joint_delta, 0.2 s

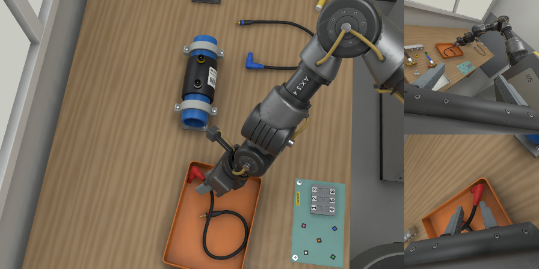R joints -50 109 11 108 -28 -22 -4, 478 -585 55, 47 -18 -86, -79 -51 -33, 36. L joints 75 37 -31 130 -64 21 -59, 392 52 423, -8 -93 -36, -96 -3 29, 110. Torso joints 766. Camera 604 -305 1172, -14 -33 -93, -90 44 -2

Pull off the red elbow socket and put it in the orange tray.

R598475485541415499512513 L499500500500500499500500
